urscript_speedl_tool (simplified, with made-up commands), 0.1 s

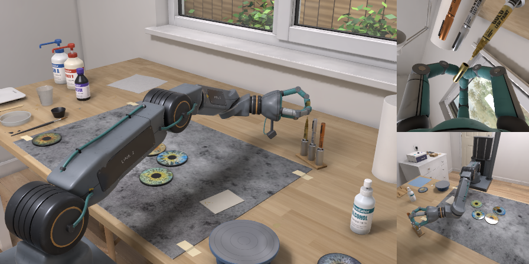R 335 498 1239, 99 0 -13, 13 0 99, 6, tips 0 -16 132, 5 6 130, -7 6 130. Camera 665, -1 42 91, 100 1 0

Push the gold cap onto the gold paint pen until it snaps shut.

speedl(in_tool([0.012, 0.000, 0.000, 0.00, 0.12, -0.03]), a=5)
rq_move(255)
set_thumb([0.000, 0.000, 0.000])
set_index([0.000, 0.000, 0.000])
set_middle([0.000, 0.000, 0.000])
